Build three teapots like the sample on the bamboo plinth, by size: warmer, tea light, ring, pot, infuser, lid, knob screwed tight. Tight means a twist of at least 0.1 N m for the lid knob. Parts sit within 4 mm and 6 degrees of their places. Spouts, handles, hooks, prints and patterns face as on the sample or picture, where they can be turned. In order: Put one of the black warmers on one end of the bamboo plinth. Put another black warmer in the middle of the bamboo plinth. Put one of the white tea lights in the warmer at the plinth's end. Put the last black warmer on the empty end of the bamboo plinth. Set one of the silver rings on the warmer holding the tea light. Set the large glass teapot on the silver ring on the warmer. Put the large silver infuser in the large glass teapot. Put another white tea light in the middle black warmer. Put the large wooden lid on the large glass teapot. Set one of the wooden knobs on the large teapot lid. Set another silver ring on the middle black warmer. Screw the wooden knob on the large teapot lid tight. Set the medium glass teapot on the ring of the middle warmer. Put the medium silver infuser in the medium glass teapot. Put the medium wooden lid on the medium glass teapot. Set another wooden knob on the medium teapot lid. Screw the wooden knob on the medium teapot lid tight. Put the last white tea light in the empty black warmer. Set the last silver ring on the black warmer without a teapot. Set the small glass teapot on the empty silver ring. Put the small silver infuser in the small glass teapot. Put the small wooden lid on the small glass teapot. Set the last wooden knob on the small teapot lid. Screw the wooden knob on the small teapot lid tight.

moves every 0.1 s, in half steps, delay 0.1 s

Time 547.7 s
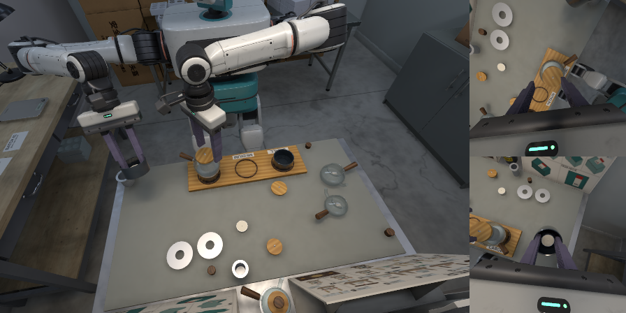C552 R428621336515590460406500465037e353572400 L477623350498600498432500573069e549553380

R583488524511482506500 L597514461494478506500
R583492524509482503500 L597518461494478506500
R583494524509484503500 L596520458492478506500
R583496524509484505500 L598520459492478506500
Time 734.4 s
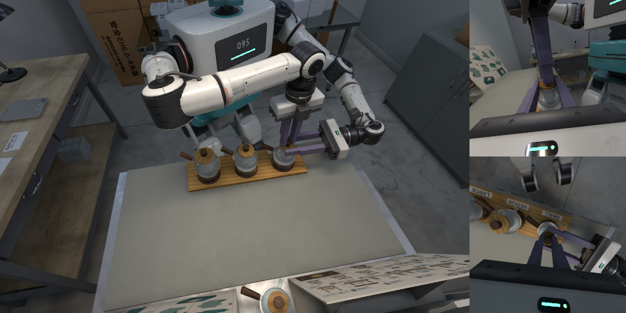C552 R535629363500600500598500522020e465566337 L532633363401512493493500600041e593619442

R499500497498610499500
R501500498500610500500
R501500498500608500500e496480505
R499500497498610499500
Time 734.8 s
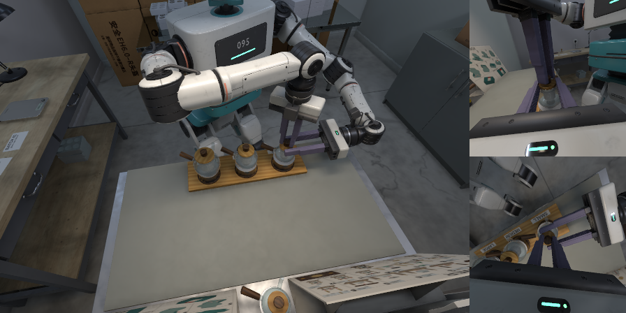C552 R535629363500600501583501444020e464563337 L532633363401512493493500600042e593619442

R499500497498610499500
R499500497499610502500
R498500499499610502500
R498500499499608502500e499474510
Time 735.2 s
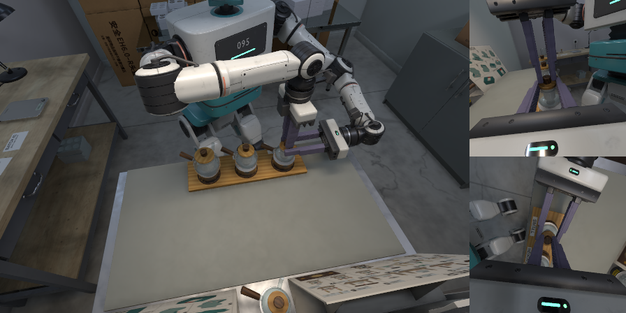C552 R535629363500600500514500401020e464559339 L532633363401512493493500600041e593619442

R496500499500608500500
R498500499500610500500
R498500499500610500500
R498500499500608500500
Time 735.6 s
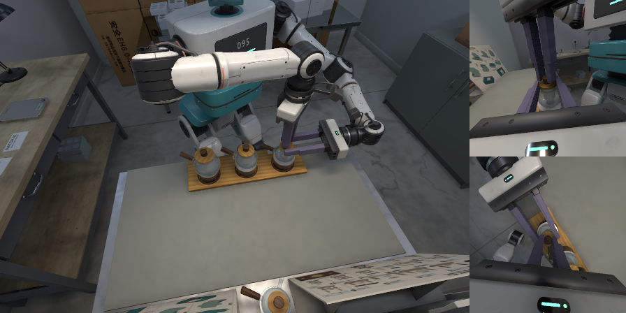C552 R535629363500600500429500429020e463553341 L532633363401512493493499600041e593619442

R498500499502608501500
R500500500501610503500e503472516
R500500500499610502500
R500500500500608500500
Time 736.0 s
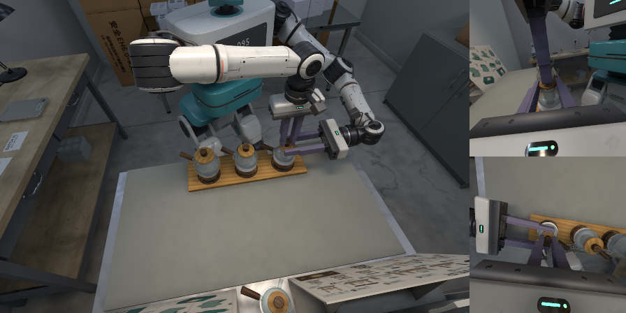C552 R535629363500600500400500493020e464549343 L532633363401512493493500600041e593619442

R498500499500608500500
R498500499500610500500
R498500499499608502500
R498500499499572502500
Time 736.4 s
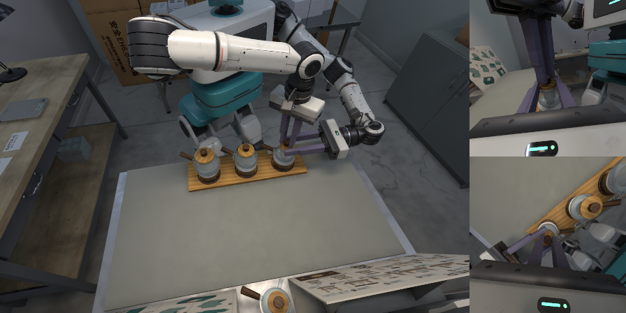C552 R535629363501600500434500576020e464542347 L532633363401512493493500600041e593619442

R500500500499528502500
hold
hold
R498500499500500500510
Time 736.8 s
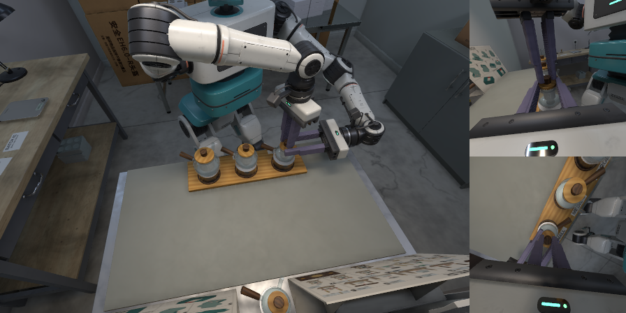C552 R535629363500600500453500588020e464541348 L532633363401512493493500600041e593619442

R498500499500500500509
hold
hold
hold
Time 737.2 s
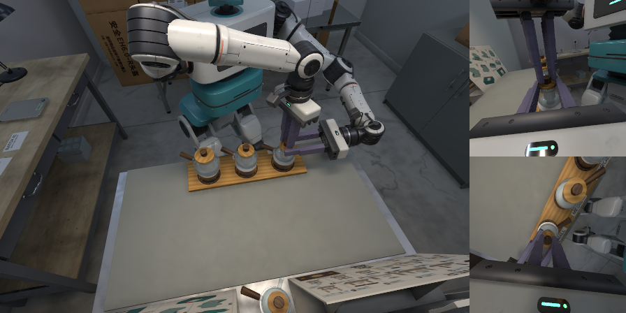C552 R535629363501600500453501588020e464541348 L532633363401512493493500600041e593619442

hold
R500500500502484501500
R502500501502444501500
R502500501500412500500
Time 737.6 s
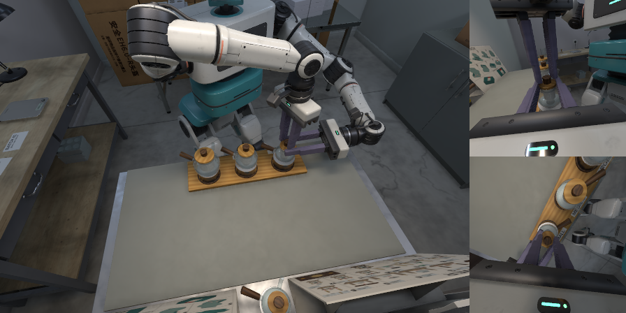C552 R535629363500600500449500586029e464542348 L532633363401512493493500600041e593619442

R501500498500400500500
R500500500500398500500
R500500500500398500500e499518489
R500502500500398500500
